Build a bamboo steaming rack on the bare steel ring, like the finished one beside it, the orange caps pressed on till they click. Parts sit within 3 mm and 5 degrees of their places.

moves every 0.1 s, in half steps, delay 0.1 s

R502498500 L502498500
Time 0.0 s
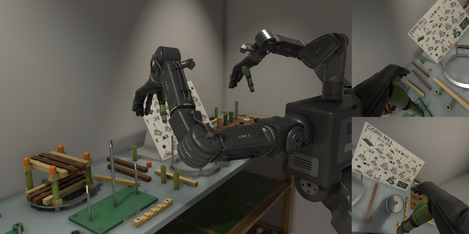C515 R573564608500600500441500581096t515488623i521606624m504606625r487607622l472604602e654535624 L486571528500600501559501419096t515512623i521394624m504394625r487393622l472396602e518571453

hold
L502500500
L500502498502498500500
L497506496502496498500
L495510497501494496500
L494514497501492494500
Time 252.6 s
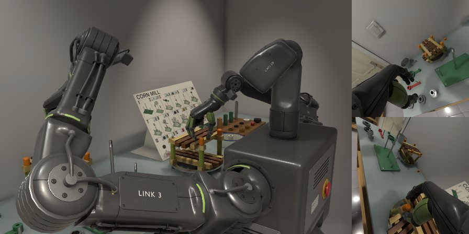C515 R525594544497600502400497496034t514521624i524569626m506570626r490542560l478540554e620575558 L447557434500600500585500448032t515477624i524429625m507430625r490460566l479461560e461554359

R474486500497500496500t501502500r500499505l501499503
R468494502497500496500l500500502e465486509
R478504501l500500502
R490508499
R500516500i500499500l500500502
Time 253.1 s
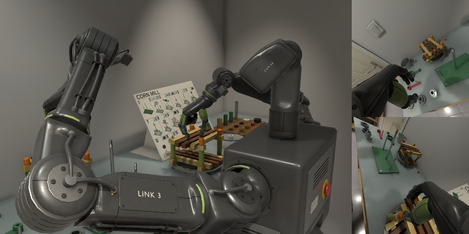C515 R519593544500600500400500496033t515523624i524571625m506571626r490541566l479539558e612573561 L447557434500600500585500448032t515477624i524429625m507430625r490460566l479461560e461554359

R502520502
R500528502t499501500
R499534504
R501534504
hold
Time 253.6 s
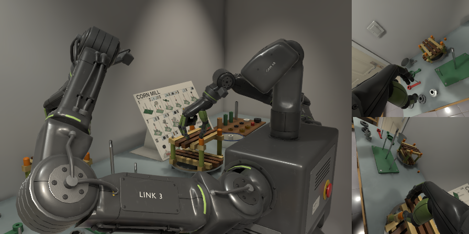C515 R519594544499600500400499496032t515523623i524570625m506571626r490541566l478539560e612573561 L448557433500600500585500448032t515477624i524429625m507430625r490460566l479461560e461554359

Rt499500501
Rt499500502
hold
R501522504
R500512502
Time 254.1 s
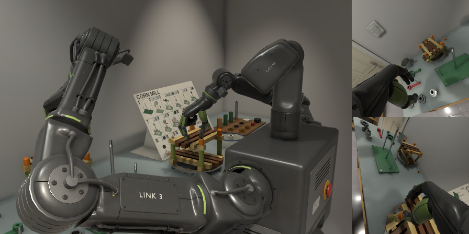C515 R519593544500600500400500496032t515524624i524570625m506571626r490541566l478539560e612573561 L447557433500600500585500448032t515477624i524429625m507430625r490460566l479461560e461554359

R500502502t499499501
R502492502
R502482500
R502474500t500500499
R500466502
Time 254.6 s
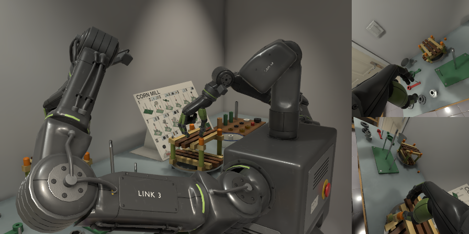C515 R519591544500600500400500496032t514523625i524570625m506571626r490541566l478539560e611573561 L447557434500600500585500448032t515477624i524429625m507430625r490460566l479461560e461554359

R493462507500498500500t501500499
R477470523
R458482544500496500500
R440494565500494500500
R428504578500492500500e436494507
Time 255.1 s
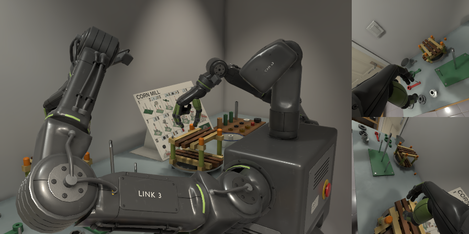C515 R512584551500600499400500494032t515523624i524570625m506571626r490541566l478539560e605570562 L447557434500600500585500448032t515477624i524429625m507430625r490460566l479461560e461554359

R422512583502492500500e428494504
R424514581502492500500e421494499
R433512572502492502500
R445506558502494502500
R461502542
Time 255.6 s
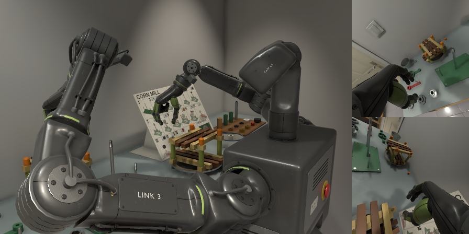C515 R493587571500600499401500486032t515523624i524570625m506571626r490541566l478539560e585569562 L447558434500600500585500448032t515477624i524429625m507430625r490460566l479461560e461554359

R475500528
R490498514
hold
R502498500
hold
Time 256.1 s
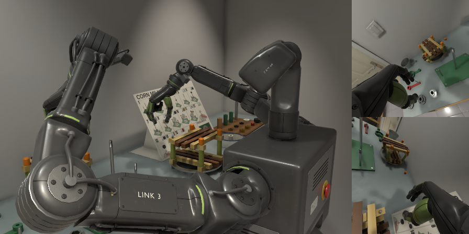C515 R488588576500600500401500485032t515523624i524570625m506571626r490541566l478539560e577568561 L447557434500600500585500448032t515477624i524429625m507430625r490460566l479461560e461554359

R500498500500498500500 B500500501
B500500509
B501500525
B501501543
B501502556
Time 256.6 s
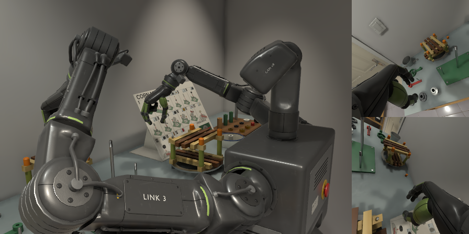C515 R481588573500600500402500480032t515523624i524570625m506571626r490541566l478539560e573569561 L447557428500600500588500452032t515477624i524429625m507430625r490460566l479461560e464554356

B501502564
B502501566
B502501563
R504498501 B501501554
B501501540
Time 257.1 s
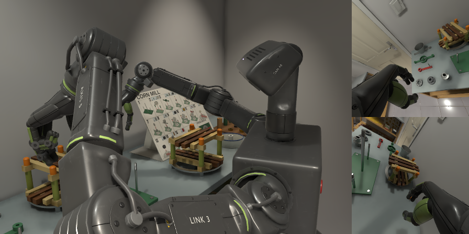C515 R450588549500600500409500458032t515523624i524570625m506571626r490541566l478539560e543568559 L450557400500600500596500473032t515477624i524429625m507430625r490460566l479461560e483554335

B501501523
hold
hold
hold
hold
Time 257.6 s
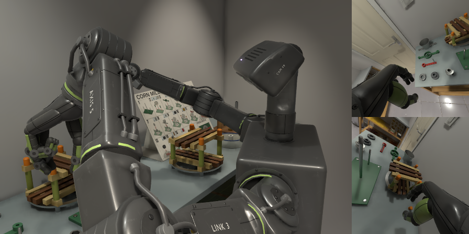C515 R444588542500600500412500453032t515523624i524570625m506571626r490541566l478539560e533568556 L452557393500600500598500479032t515477624i524429625m507430625r490460566l479461560e491554328

hold
hold
R489508506504500501500
R472518514509498505500
R447528525517496510500
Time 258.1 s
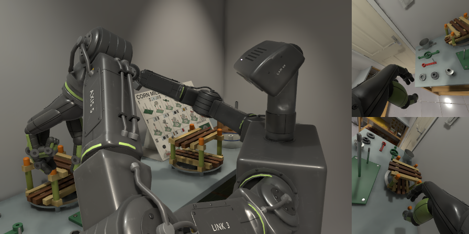C515 R442589543500600502412501453032t515523624i524570625m506571626r490541566l478539560e532569556 L452557393500600500598500479032t515477624i524429625m507430625r490460566l479461560e490554328

R430534532526494515500
R426542534531494518500
R430544534531494518500
R445544528526494517500
R460542520520496513500
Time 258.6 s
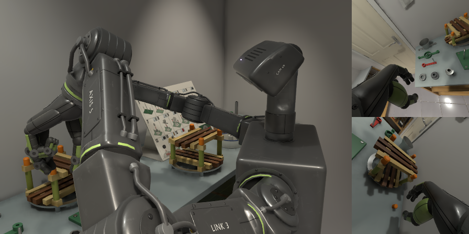C515 R423600552486596524414501448032t515523624i524570625m506571626r490541566l478539560e522572549 L452557393500600500598500479032t515477624i524429625m507430625r490460566l479461560e490554328

R476540513514498510500
R485540508509498507500e498516500
R493546505505498503500
R498548502
R502544500
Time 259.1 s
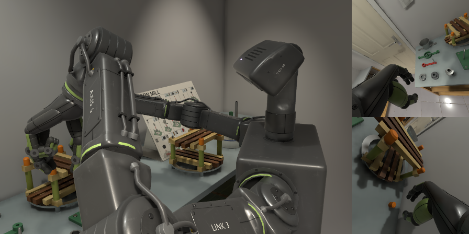C515 R417612555480592533416500447032t515523624i524570625m506571626r490541566l478539560e520577548 L452557393500600500598500479032t515477624i524429625m507430625r490460566l479461560e491554328

R504534499
R504518499
hold
hold
hold
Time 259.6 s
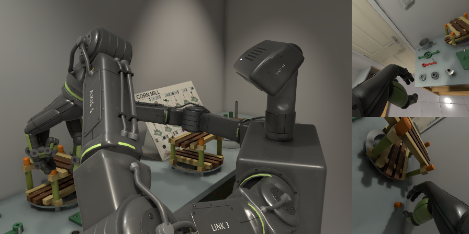C515 R417618555479592533415500447032t515523624i524570625m506571626r490541566l478539560e521581549 L452557393500600500598500479032t515477624i524429625m507430625r490460566l479461560e491554328

hold
hold
hold
hold
hold
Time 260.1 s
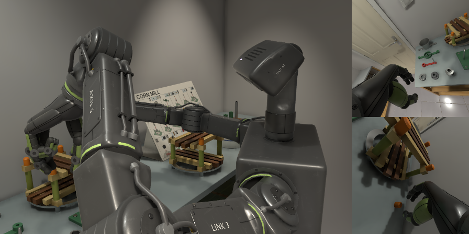C515 R417618555480592533415500447032t515523624i524570625m506571626r490541566l478539560e521581549 L452557393500600500598500479032t515477624i524429625m507430625r490460566l479461560e491554328

R502516498t500505500i500496500m500494500
R502536498502500502500
R502548500t500505500i500496500m500494500
R500542500t500504500i500496500m500494500
R502528500t500504500i500496500m500494500
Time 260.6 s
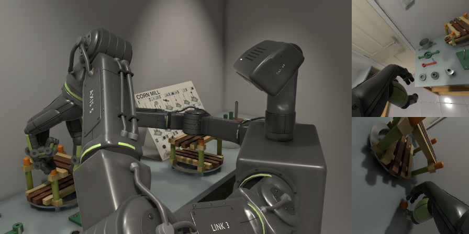C515 R417626555479592534415500447022t515528624i524566625m506564626r490541566l478539560e521584549 L452557393500600500598500479032t515477624i524429625m507430625r490460566l479461560e491554328

R502510500t500504500i500495500m500494499
Rt500504500i500495500m500494499
Rt500499500i500495500m500499499
Ri500495500
Ri500495500
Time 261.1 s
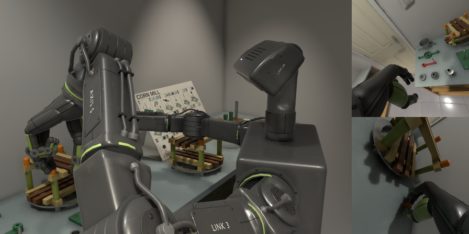C515 R417628555479592533415500447015t515530625i524558625m506560626r490541566l478539560e521586549 L452557393500600500598500479032t515477624i524429625m507430625r490460566l479461560e491554328

hold
Rt500507498i499499499m500498499l500500499
Rt501510498m500497499r500500497l501501498
R502498500t501509498l501500497
Ri499497499r500500497l501501497
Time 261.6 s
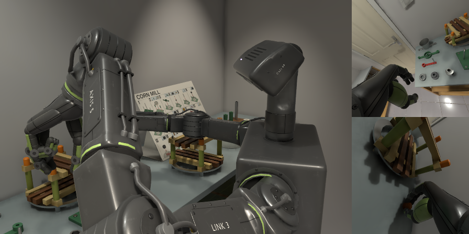C515 R417628555479592533415500447013t515531624i524558625m506560625r490541564l479539558e521586549 L452557393500600500598500479032t515477624i524429625m507430625r490460566l479461560e491554328

Ri499495499m500496499r500500497
Rr500500497l500500498
Rr500500497l500500498
Ri500496498l500500498
hold
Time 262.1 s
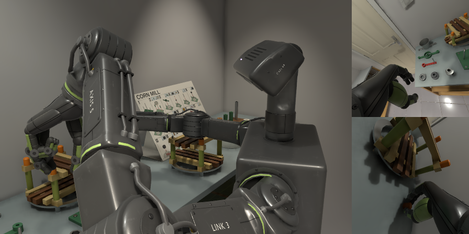C515 R417628555479592533415500447012t515531624i523557626m506559625r490540560l479540554e521586549 L452557393500600500598500479032t515477624i524429625m507430625r490460566l479461560e491554328

Rr500501498l500501498
hold
hold
hold
hold
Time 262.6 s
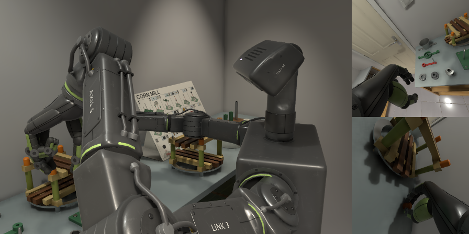C515 R417628555479592533415500447012t515531624i524556625m506559625r490541558l478541552e521586549 L452557393500600500598500479032t515477624i524429625m507430625r490460566l479461560e491554328

hold
R502480500i499498500m500496498r500501500
R502458500
R502430500e494464499
R502414500500502500500e493454495
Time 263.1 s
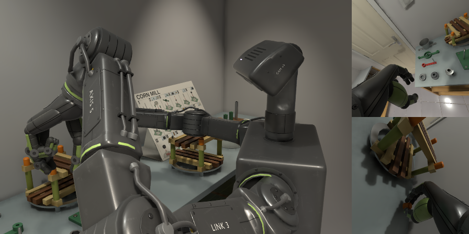C515 R417623555479592533415500447012t515531624i524557626m507559625r490542558l478541552e521585549 L452557393500600500598500479032t515477624i524429625m507430625r490460566l479461560e491554328

R506408499498504500500e497452496
R512414500498506498500
R521418503498508498500
R529424504498510498500
R543422506498512498500
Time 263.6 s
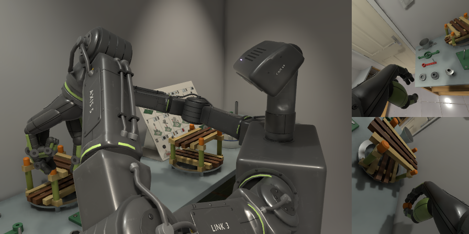C515 R420600555481592533413500451012t515531624i524557626m507559625r490542558l478541552e521573549 L452557393500600500598500479032t515477624i524429625m507430625r490460566l479461560e491554328

R559420506496514499500
R580422507496516499500
R598426509495518497500t500508498i499497498m499495497r499500499l500501500e574470538
R613438513494520497500t500509498i499496499r499501499l500501499e584476541
R621452512494522497500t500510497i499496498m499494497
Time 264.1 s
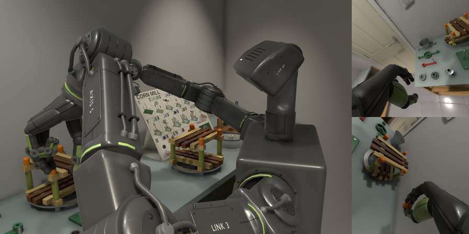C515 R440580557487594532407500464012t515531624i523557625m506559625r490542557l478541552e535565557 L452557393500600500598500479032t515477624i524429625m507430625r490460566l479461560e491554328

R625468513494522497500m500495498r500501499
R627480513494520497500
R627496513494520497500r500500499
R629508513494520499500
R625526511494518499500
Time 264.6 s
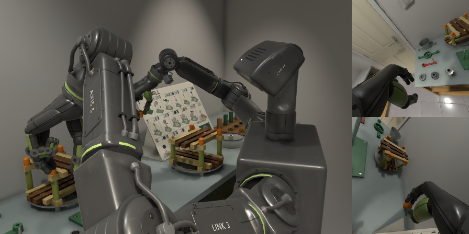C515 R474575561495596529402500483012t515531624i523557625m506559624r490543556l478542551e560566566 L452557394500600500598500479032t515477624i524429625m507430625r490460566l479461560e490554328

R616540510496516499500
R592554508495512497500
R567560505495510497500
R539552503
R516538502t500506499i500498500m500496499
